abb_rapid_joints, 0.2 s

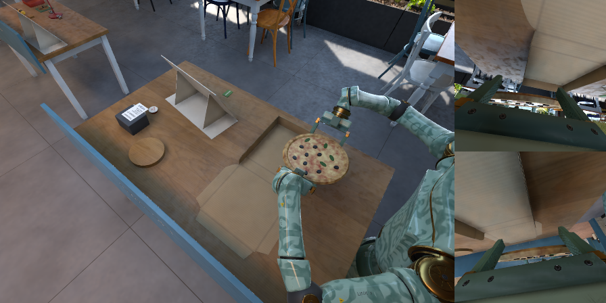R joints 84 45 -55 103 135 -92 -9, 526 -109 160, -2 70 -72, -100 -2 2, 110. L joints 96 50 -71 105 136 -80 -15, 525 108 164, 0 -70 -72, 100 1 0, 110. Torso joints 196. Base. Camera 458 624 924, 37 -47 -80, -78 -63 0
T_ROB_R: MoveAbsJ [84.4,45.3,-54.9,103.4,134.8,-92.2,-9.0], vmax, fine, tool0;
T_ROB_R: g_MoveTo 110.0;
T_ROB_L: MoveAbsJ [96.0,49.9,-70.5,105.1,136.3,-79.9,-15.1], vmax, fine, tool0;
T_ROB_L: g_MoveTo 110.0;
Set_torso [196.3];
Set_base [0.0,0.0,0.0];

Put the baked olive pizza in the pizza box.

T_ROB_R: MoveAbsJ [86.1,46.2,-54.0,106.2,135.1,-92.2,-6.9], vmax, fine, tool0;
T_ROB_L: MoveAbsJ [96.1,50.4,-67.2,107.6,136.0,-81.7,-12.2], vmax, fine, tool0;
T_ROB_L: g_MoveTo 109.8;
Set_torso [172.2];
Set_base [0.1,-0.2,0.0];
